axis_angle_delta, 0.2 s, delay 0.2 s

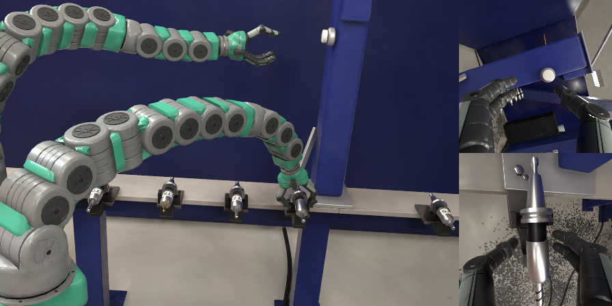R 927 -107 65, 39 1 -92, 75 -59 31, 55, tips 0 -37 146, 12 35 146, -12 36 146. L 923 83 533, 94 -34 0, -11 -32 94, 61, tips 0 39 146, 12 -38 147, -12 -38 146. Camera -196 -1171 899, 56 72 -40, 80 -59 5

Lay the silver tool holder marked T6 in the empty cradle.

right position: -2.1 -0.4 4.5; gripper: 6.9; thumb: 0.0 -0.6 0.0; index: 0.0 0.9 0.0; middle: 0.0 0.7 0.0
left position: 0.0 0.0 0.0; gripper: 6.1; thumb: 0.0 0.0 0.0; index: 0.0 0.0 0.0; middle: 0.0 0.0 0.0
